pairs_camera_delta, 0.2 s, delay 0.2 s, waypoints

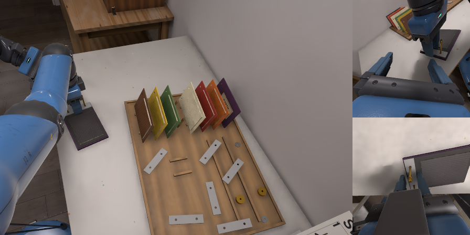R -351 -40 879, -10 58 81, 53 72 -45, 32. L -399 -143 879, 86 42 28, -41 91 -9, 94. Base. Camera 758, 11 -57 -81

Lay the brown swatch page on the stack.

R: position x=+4 y=-18 z=-25 | L: position x=+0 y=+0 z=+0 | base forward=+0 left=+0 turn_left=+0.0
